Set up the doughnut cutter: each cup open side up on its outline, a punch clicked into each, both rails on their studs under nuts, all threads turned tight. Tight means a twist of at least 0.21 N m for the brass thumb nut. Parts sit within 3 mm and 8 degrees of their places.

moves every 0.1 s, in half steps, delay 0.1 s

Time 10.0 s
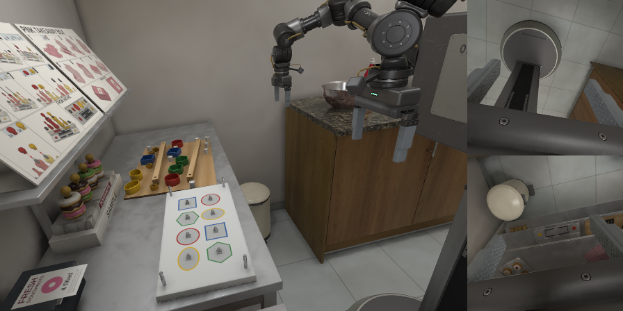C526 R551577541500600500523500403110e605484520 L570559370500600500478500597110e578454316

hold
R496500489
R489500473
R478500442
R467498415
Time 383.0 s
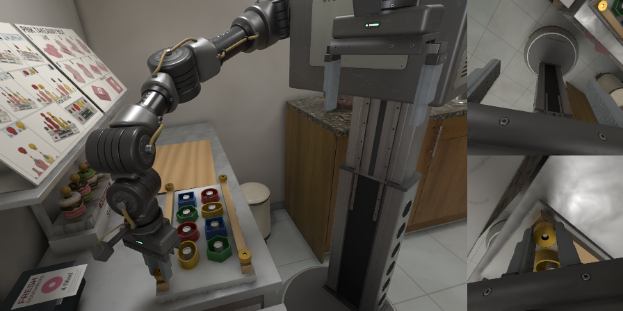C526 R451611343500600500416500555026e466516396 L546529338500600500439500579110e577422297

R500500500499618502500
R500500500499620502500
R500500500500620500500
R502500501500618500500
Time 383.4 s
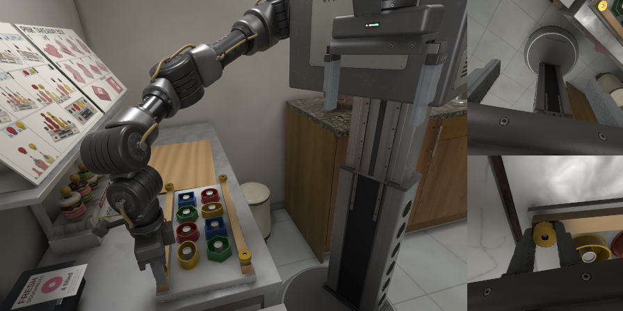C526 R451611343500600500480500598026e466520397 L546529338500600500439500579110e577422297

R502500501500618500500
R502500501500620500500
R502500501500620500500
R502500501500618500500
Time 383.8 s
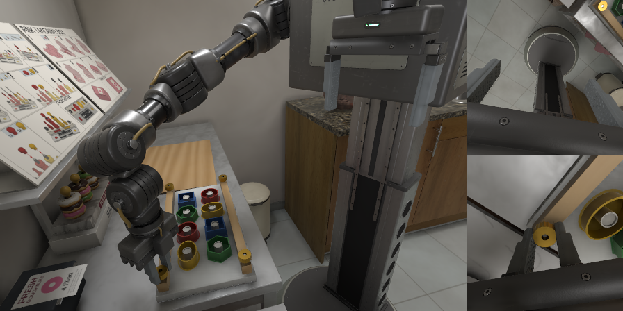C526 R451612343500600500555500584026e467524398 L546529338500600500439500579110e577422297

R502500501500620500500
R502500501500620500500
R502500501500620500500
R502500501500618500500
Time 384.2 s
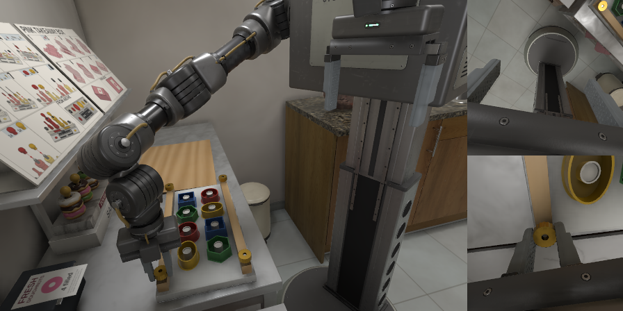C526 R451612343500600500598500520026e468527398 L546529338500600500439500579110e577422297

R502500501500620500500
R502500501500618500500
R502500501498618499500
R502500501498618499500
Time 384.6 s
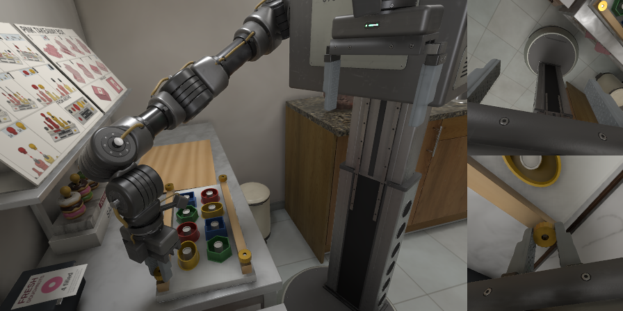C526 R451612343500600501584500445026e470529398 L546529338500600500439500579110e577422297

R502500501500620500500
R502500501500620500500
R502500501500618500500
R502500501500612500500
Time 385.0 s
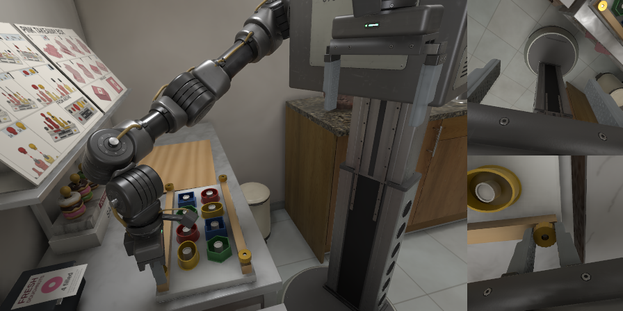C526 R451612343500600500520500402026e471532399 L546529338500600500439500579110e577422297

R502500501500596500500
R502500501500568500500
R502500501500536500500
hold
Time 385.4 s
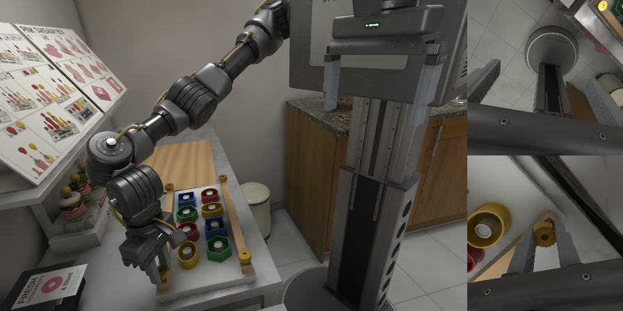C526 R451612343500600500463500407026e472534400 L546529338500600500439500579110e577422297

hold
hold
R502500501500498500510
hold
hold
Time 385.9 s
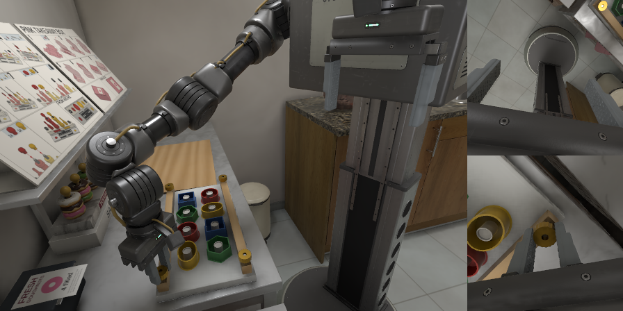C526 R451612343500600500461500408026e472534400 L546529338500600500439500579110e577422297

hold
R500498500500488500500
R500498500500460500500
R498498499500426500500
